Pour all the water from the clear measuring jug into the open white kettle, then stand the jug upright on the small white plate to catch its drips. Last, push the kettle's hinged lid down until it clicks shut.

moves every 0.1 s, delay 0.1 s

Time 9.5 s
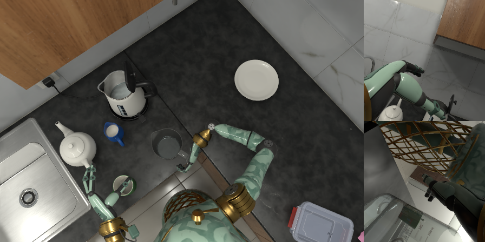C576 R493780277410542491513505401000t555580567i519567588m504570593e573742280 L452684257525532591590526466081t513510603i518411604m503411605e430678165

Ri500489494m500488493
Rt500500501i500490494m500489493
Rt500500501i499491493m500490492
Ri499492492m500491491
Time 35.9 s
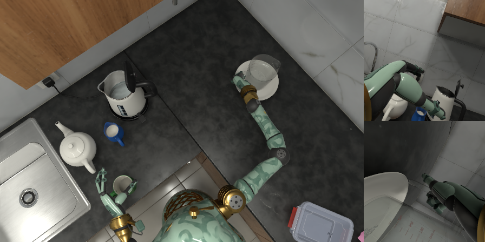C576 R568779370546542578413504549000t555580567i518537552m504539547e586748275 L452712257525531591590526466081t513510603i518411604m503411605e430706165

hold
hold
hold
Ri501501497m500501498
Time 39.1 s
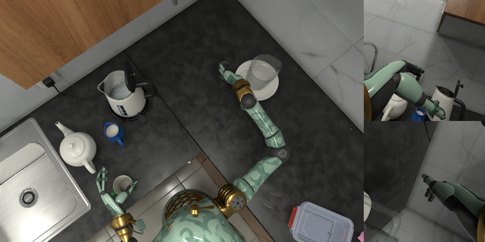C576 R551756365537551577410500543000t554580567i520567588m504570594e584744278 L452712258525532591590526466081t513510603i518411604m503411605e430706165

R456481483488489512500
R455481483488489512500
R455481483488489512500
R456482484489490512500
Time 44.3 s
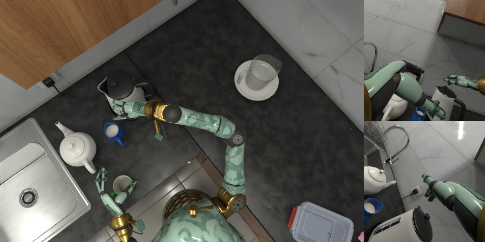C576 R453727314462590523412458520000t554580567i520567588m504571593e541715287 L452712257525532591590526466081t513510603i518411604m503411605e430706165

hold
hold
hold
hold
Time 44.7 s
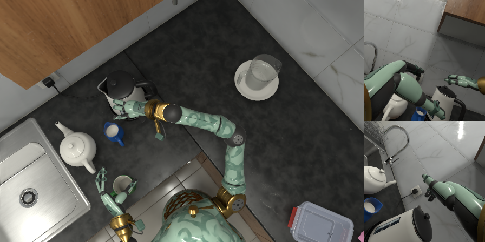C576 R454727314462590523412458520000t554580567i520567588m504571593e541715287 L452712257525532591590526466081t513510603i518411604m503411605e430706165

hold
hold
hold
hold
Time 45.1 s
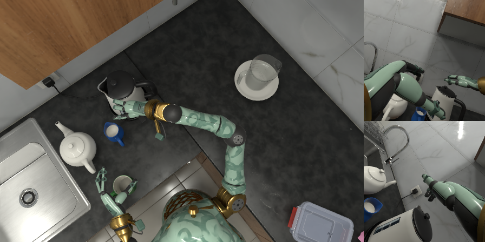C576 R454727314462590523412458520000t554580567i520567588m504571593e541715287 L452712257525532591590526466081t513510603i518411604m503411605e430706165

hold
hold
hold
hold
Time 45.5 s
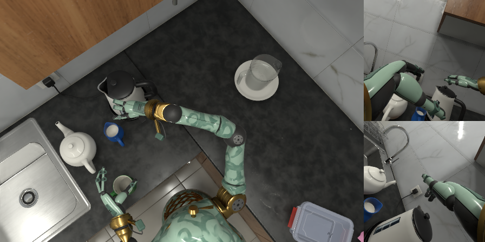C576 R454727314462590523412458520000t554580567i520567588m504571593e541715287 L452712257525532591590526466081t513510603i518411604m503411605e430706165

hold
hold
hold
hold
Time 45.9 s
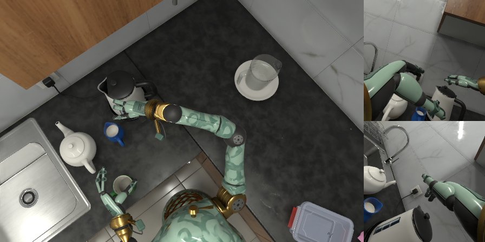C576 R454727314462590523412458520000t554580567i520567588m504571593e541715287 L452712257525532591590526466081t513510603i518411604m503411605e430706165

done
